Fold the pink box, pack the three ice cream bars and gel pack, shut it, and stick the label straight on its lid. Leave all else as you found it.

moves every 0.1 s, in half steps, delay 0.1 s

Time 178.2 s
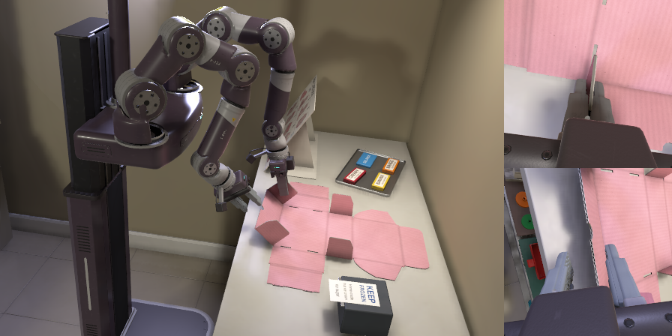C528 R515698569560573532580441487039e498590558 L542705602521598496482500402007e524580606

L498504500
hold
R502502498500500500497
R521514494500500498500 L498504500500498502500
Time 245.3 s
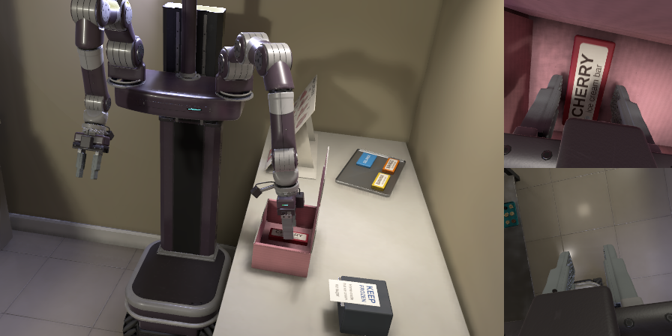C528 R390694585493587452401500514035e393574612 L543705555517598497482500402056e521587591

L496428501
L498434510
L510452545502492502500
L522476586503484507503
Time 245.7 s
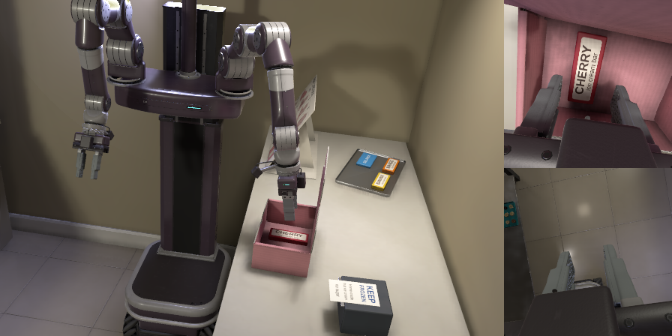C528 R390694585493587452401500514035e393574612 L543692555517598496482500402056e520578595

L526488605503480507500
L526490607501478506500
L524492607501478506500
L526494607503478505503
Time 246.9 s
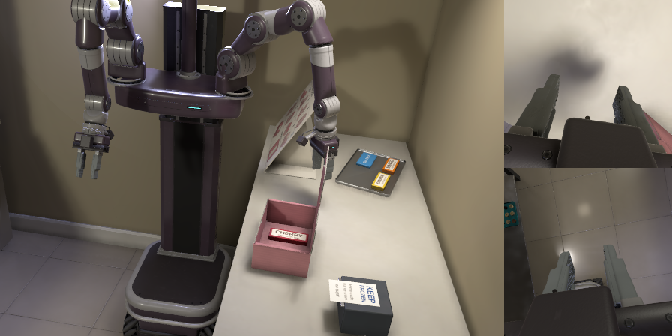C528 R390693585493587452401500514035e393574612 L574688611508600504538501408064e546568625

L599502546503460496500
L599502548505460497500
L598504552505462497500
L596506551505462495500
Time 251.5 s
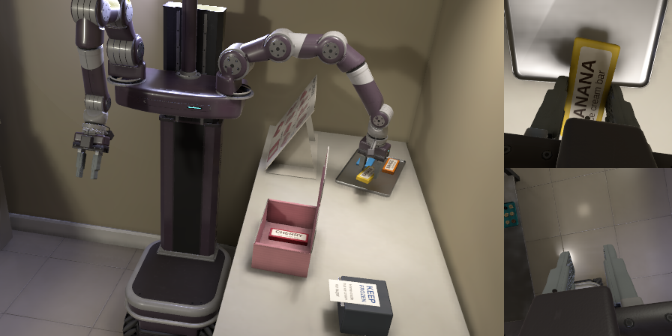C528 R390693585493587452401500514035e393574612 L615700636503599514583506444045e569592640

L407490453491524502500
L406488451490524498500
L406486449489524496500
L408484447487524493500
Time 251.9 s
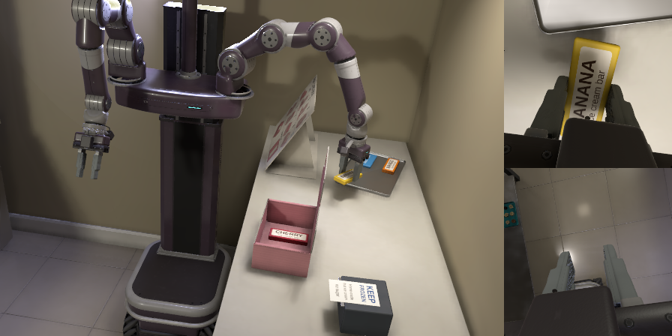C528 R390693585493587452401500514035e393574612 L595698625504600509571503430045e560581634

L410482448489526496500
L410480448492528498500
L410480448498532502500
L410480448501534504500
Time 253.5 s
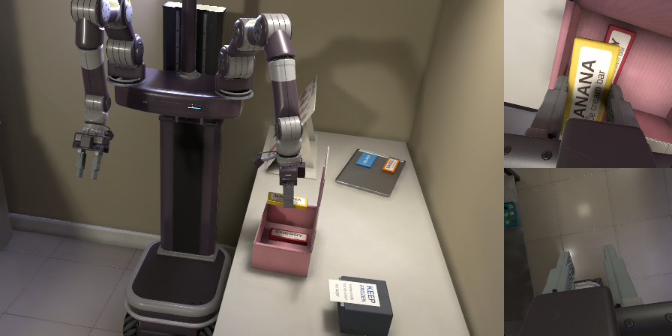C528 R390693585493587452401500514035e393574612 L540688561512599506490507401045e519576597

L490504396489510492500
L490510404489508494500
L497540440491506496500
L504570478
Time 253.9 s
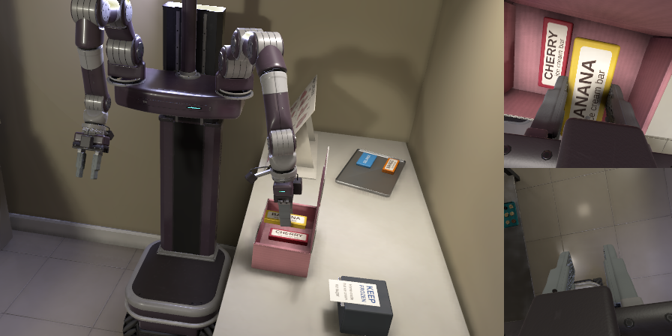C528 R390693585493587452401500514035e393574612 L538690539516599499483502401045e515587589

L507584497
L508582502
L504568503
L502548502498500500512
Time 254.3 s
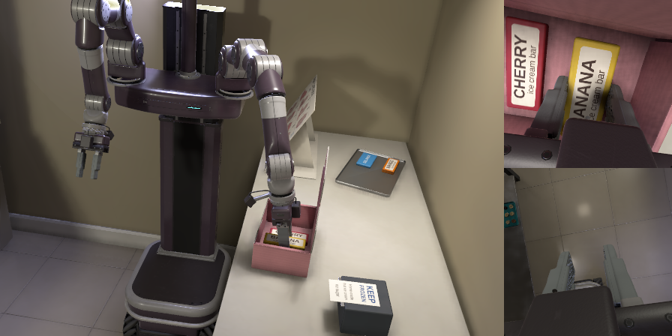C528 R390693585493587452401500514035e393574612 L539709535517599497482501402045e517605585

L500524502
hold
Le500498490
hold
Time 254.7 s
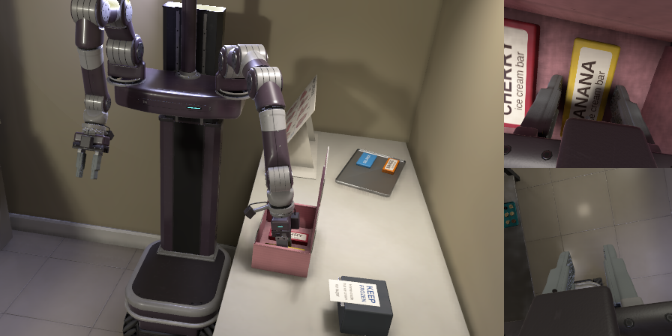C528 R390693585493587452401500514035e393574612 L539714535517598497482500402057e517608584

hold
L500496502
hold
hold
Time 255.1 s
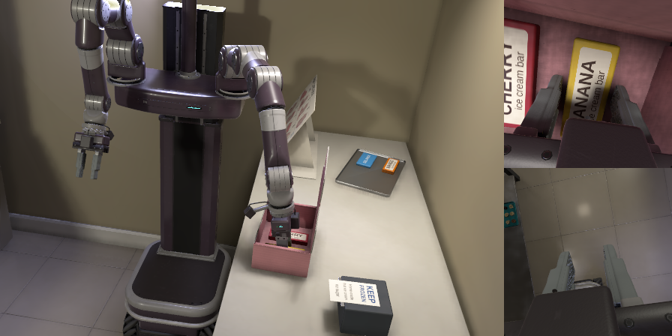C528 R390693585493587452401500514035e393574612 L539714535517598497482500402057e517607584

hold
L497466504
L495436503
L493424503
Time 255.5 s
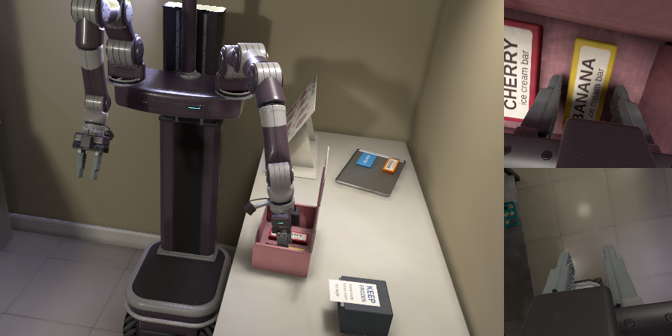C528 R390693585493587452401500514035e393574612 L539709535517598496482499402057e517605584

L493426503
L495426503
L498430510502498500500
L510448545506496499500
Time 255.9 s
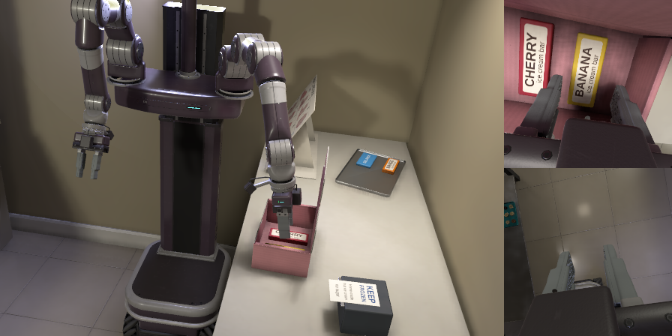C528 R390693585493587452401500514035e393574612 L538693536517598496482499402057e515592587

L520468583508494500503
R500498502 L525478601508494500500
L528482605508494500500
L528484605506496499500
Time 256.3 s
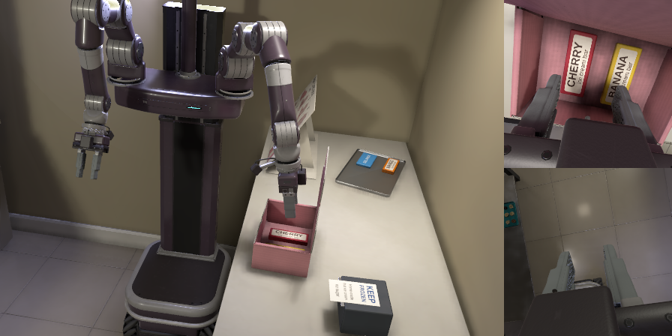C528 R390693585493587452401500514035e393574612 L543687553518598501486504401060e518579594

L526486605504496499504
L526490605
L528494605
L531498604
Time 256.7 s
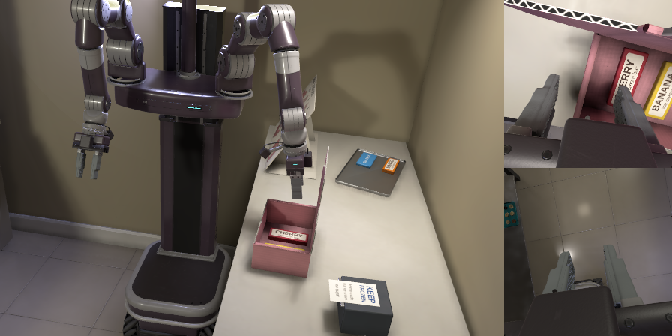C528 R390693585493587452401500514035e393574612 L549685575518598503488506401064e522570604

L535500603502498500504
L541502600504496501500
L550504596506492501500
L562504590506488499500
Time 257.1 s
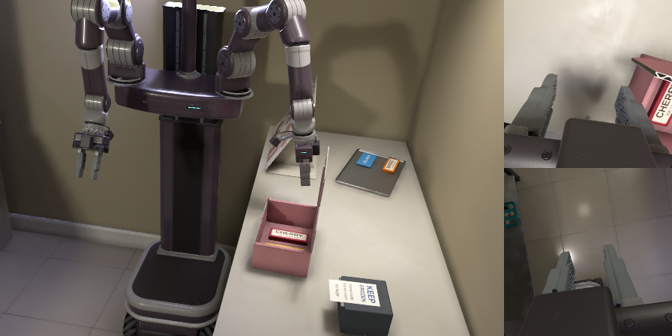C528 R390693585493587452401500514035e393574612 L558685597517598505489507401068e529566615

L569504583507486497504
L577500576509482496500
L579498575509478494500
L583496573510474492500
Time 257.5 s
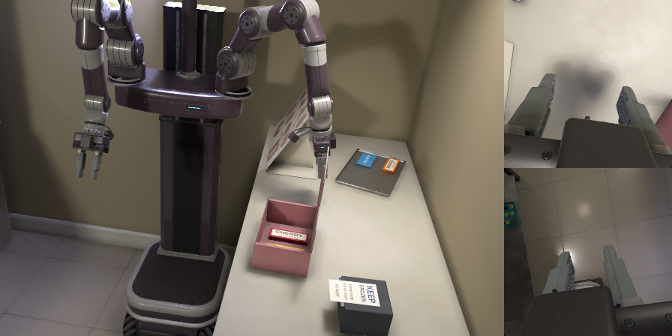C528 R390693585493587452401500514035e393574612 L575686616518598513504512401072e542567626

L584498572510472492504
L584498570508470491500
L582498569506470489500
L582500571506470489500
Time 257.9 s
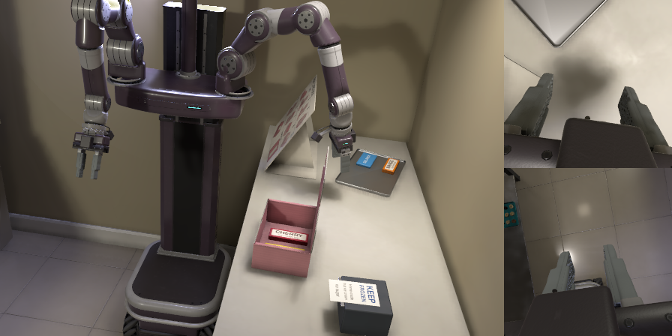C528 R390693585493587452401500514035e393574612 L593687630519596522526517405076e551572633

L584502572504468489500
L582502571503468486500
L582502571503468484500
L582504571503470484500
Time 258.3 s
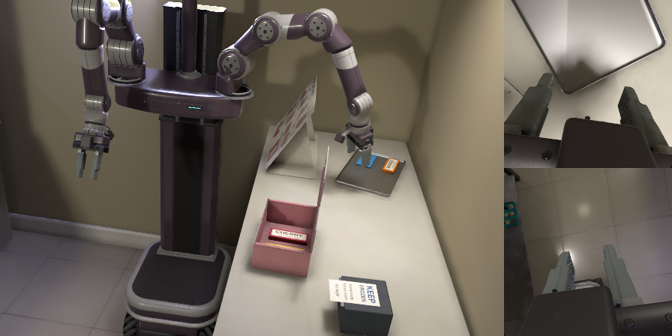C528 R390693585493587452401500514035e393574612 L612688645521594529549516414076e560579641

L582506571502470482500
L580508571500470482500
Re502500502 L580508571500470480500e536544534
L582508571498472477500
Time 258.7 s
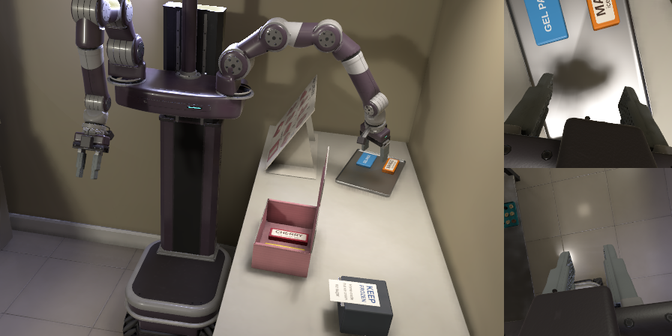C528 R390693585493587452401500514035e393574612 L627690658524591533566510426076e566586646

L575508566498474477500
L545502541499484485500
L517496516
L501496504501500496500
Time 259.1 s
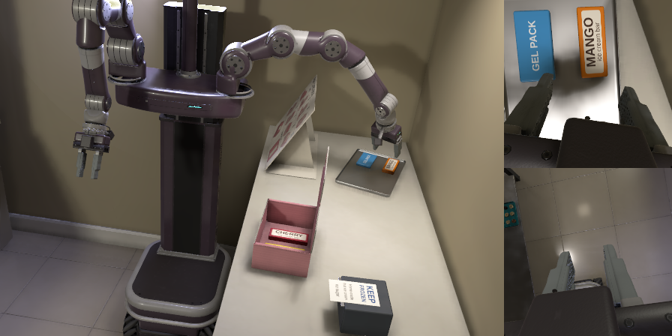C528 R390693585493587452401500514035e393574612 L640691669529589536577501437076e571595653

hold
hold
L514522513509494494497
L526546523517490487494
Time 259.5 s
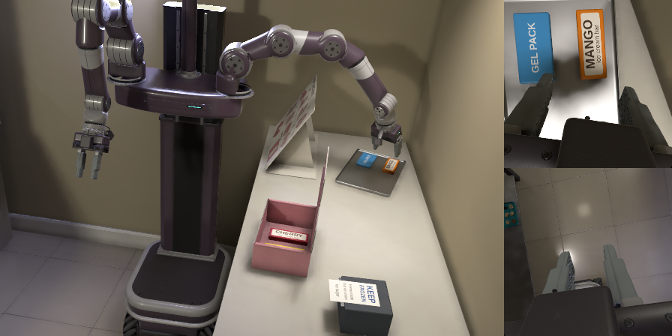C528 R390693585493587452401500514035e393574612 L641692669530588537578500437076e571595653

L527552528519488485500
L525548527517488485497
L518544522514492489500
L513540519510496492496
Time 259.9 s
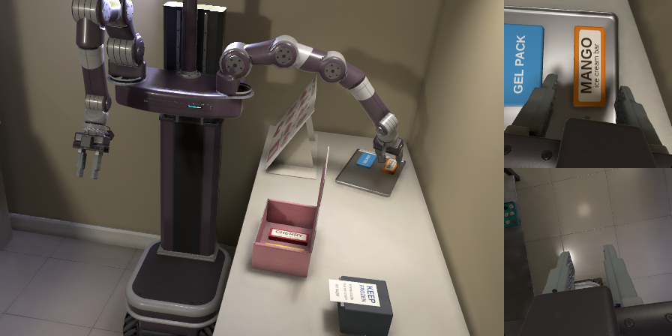C528 R390693585493587452401500514035e393574612 L647703675534579551583500444066e574612651

L509536516
L506532511
L501518506500500498500
L499504504
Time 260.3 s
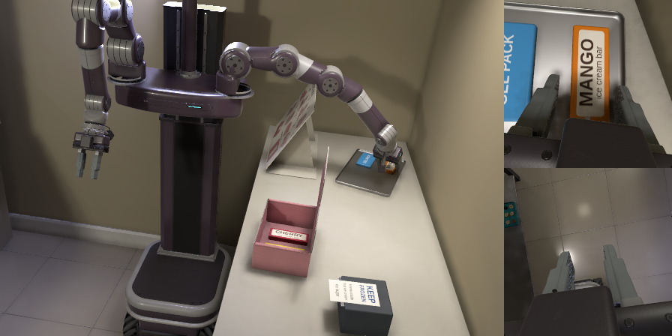C528 R390693585493587452401500514035e393574612 L649711678535577554584500445062e574624652

hold
L498498502500500500477
hold
hold
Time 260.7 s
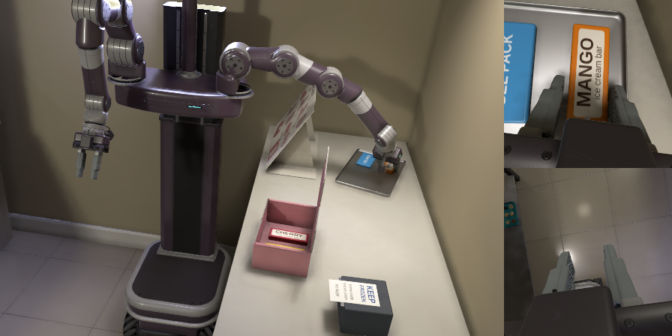C528 R390693585493587452401500514035e393574612 L649711678535577554584500446045e574625652

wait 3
L498494500
L495476495
L494454489
L491446486
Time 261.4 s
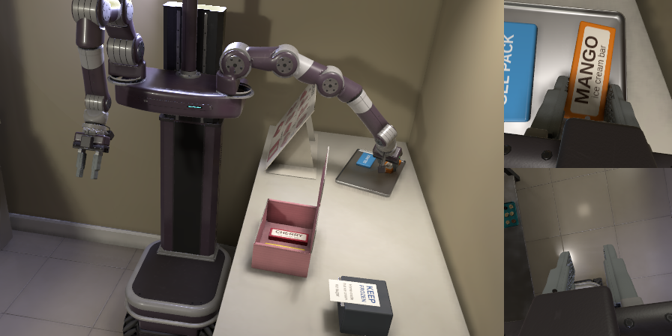C528 R390693585493587452401500514035e393574612 L648710677535577554584500446044e574623652

L491448486
L494466491
hold
hold
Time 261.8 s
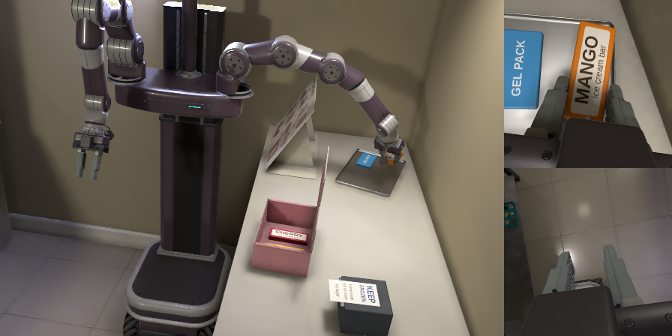C528 R390693585493587452401500514035e393574612 L647700675535577554584500446044e573613650

hold
L463490470498508510500
L428484439494516519500
L414478428494518521500
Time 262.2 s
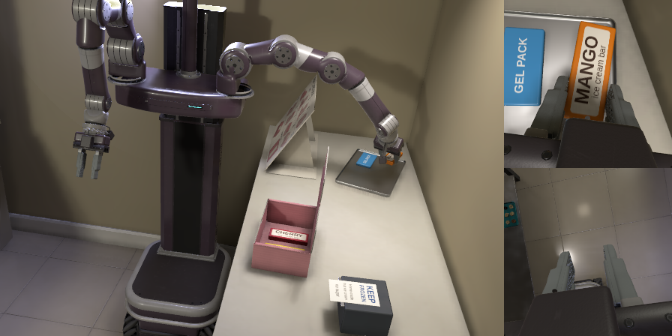C528 R390693585493587452401500514035e393574612 L642699670534579551581503442044e571605647

L413478432494516521500
L415478434492514519500
L415476432492512519500
L415474432493512517500
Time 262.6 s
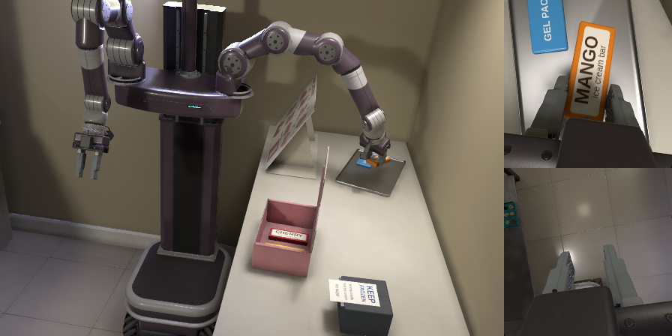C528 R390693585493587452401500514035e393574612 L626695657529585544573510433044e566594642

L415476434491512515500
L413476434491510513500
L414476432491510513500
L415478432491510513500
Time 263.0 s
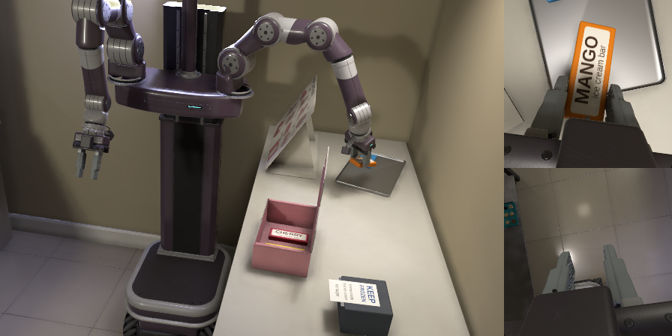C528 R390693585493587452401500514035e393574612 L608690642524590537566513426044e558582635

L413480434492512511500
L413480434490512510500
L413480434490512510500
L413482434492514511500
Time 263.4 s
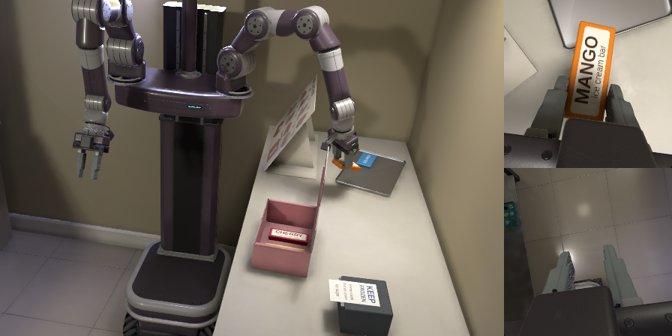C528 R390693585493587452401500514035e393574612 L587686626520594529557513419044e545571627

L413484432492516511500
L413484432490518508500
L414486430490520508500
L416486428492522509500
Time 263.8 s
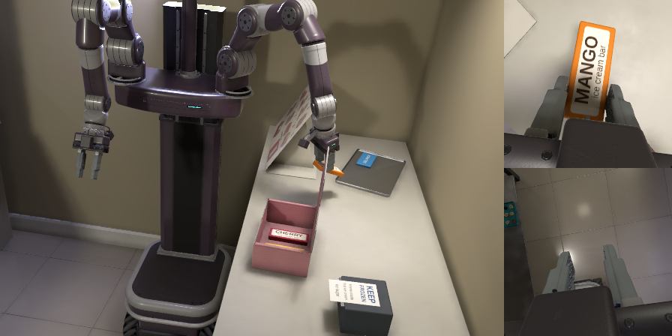C528 R390693585493587452401500514035e393574612 L571683613518596522547511412044e536567622

L421486425493526507500
L424490422491528506500
L429492417491530506500
L436492410493534505500
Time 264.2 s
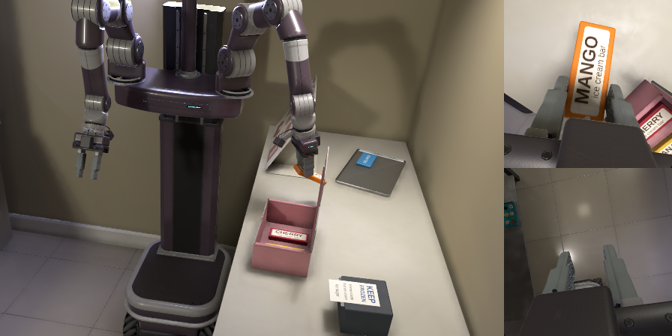C528 R390693585493587452401500514035e393574612 L552680594517598512526507404044e523563614

L443494405493534503500
L452496401492534498500
L463498397493534496500
L474498395493534495500
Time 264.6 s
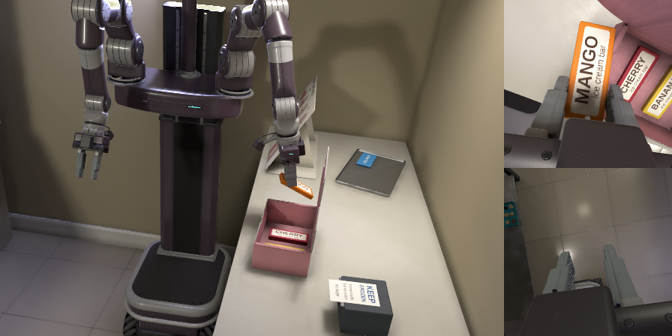C528 R390693585493587452401500514035e393574612 L541679576519598505504504400044e517565608

L485504399493530495500
L496532438494518497500
L504564478
L507576497496502499500
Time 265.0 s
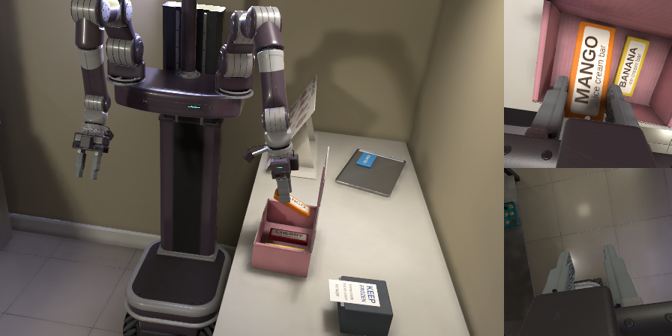C528 R389694585493587452401500514035e393574612 L538683556522598498484502401044e514573599

L506570499
L502556500
L498542502
L493534503
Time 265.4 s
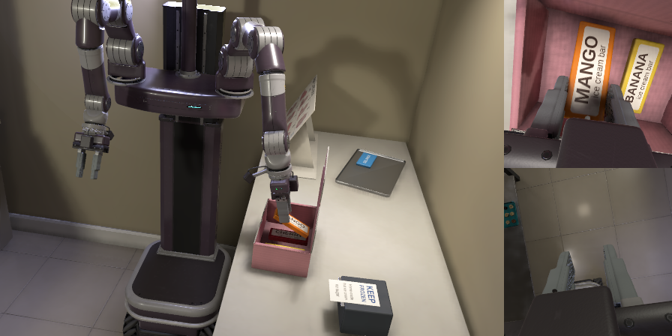C528 R390693585493587452401500514035e393574612 L539698556522597497484500401044e516584594

L491534504
L491538506
L493534503500500502511
L495520503
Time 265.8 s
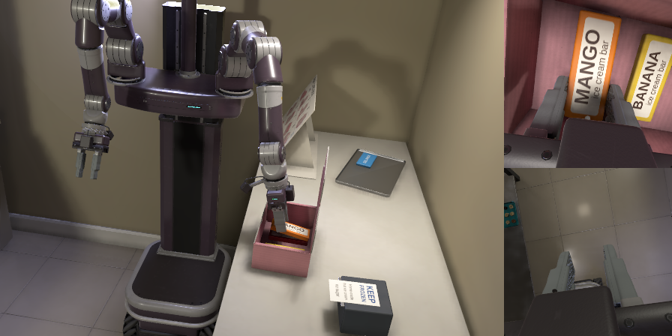C528 R389693585493587452401500514035e393574612 L538706556523597496484500401045e515591592

hold
hold
hold
L500496502
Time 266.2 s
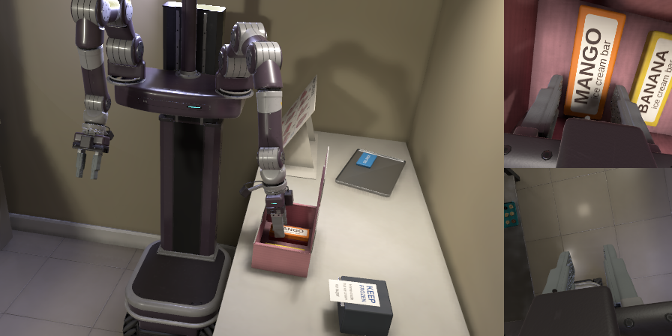C528 R390693585493587452401500514035e393574612 L537709556522597496484500401056e515593592

L500494502
hold
hold
hold
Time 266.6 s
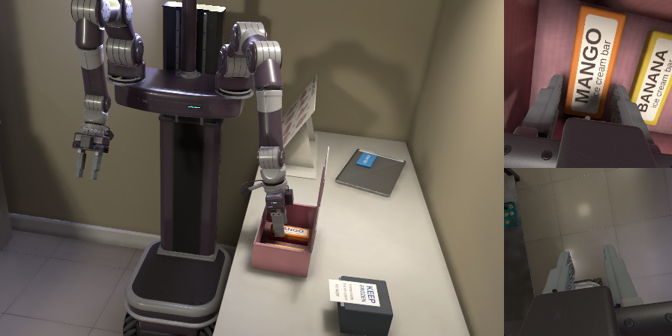C528 R390693585493587452401500514035e393574612 L537708556522597496484500401056e515592592

L496462501
L494426501
L493414503
L498420510502500498503
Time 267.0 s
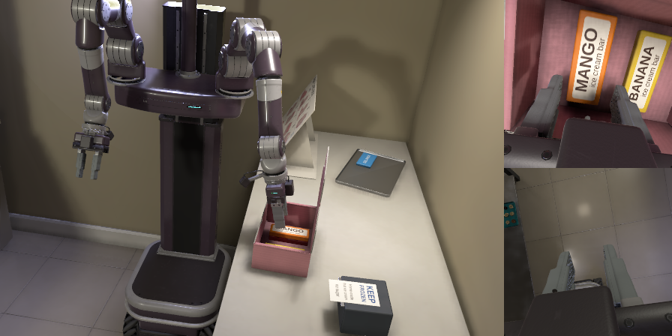C528 R390693585493587452401500514035e393574612 L536696556522597496483500401056e514582595

L518448542506496501500
L538478579509492506500
L548490599509488506503
L547492603507484505505
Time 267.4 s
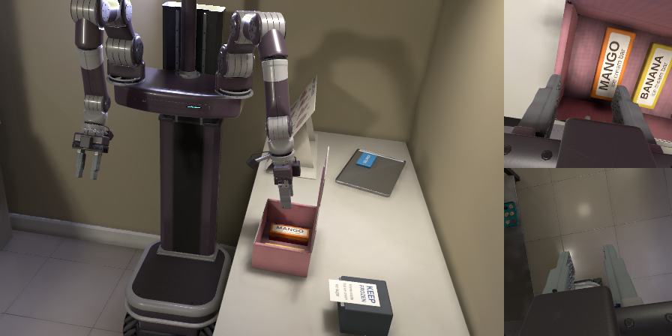C528 R389694585493587452401500514035e393574612 L542689567520598501487503401062e517575600

L541492604507482505500
L539494603507478505503
L540496606503474507500
L543498604501470506503
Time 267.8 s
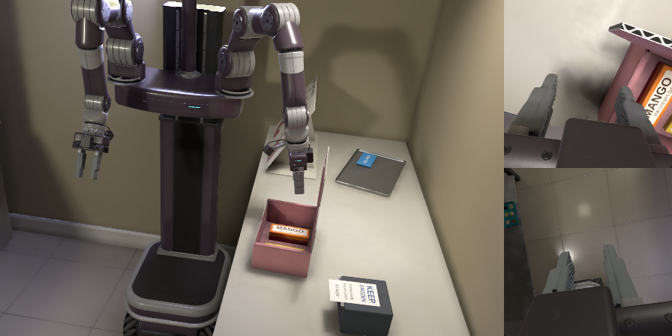C528 R390693585493587452401500514035e393574612 L551688589515599507502507400067e525570610

L548498599501466504500
L554500596502464502503
L561502592502464500500
L569502587502464498500
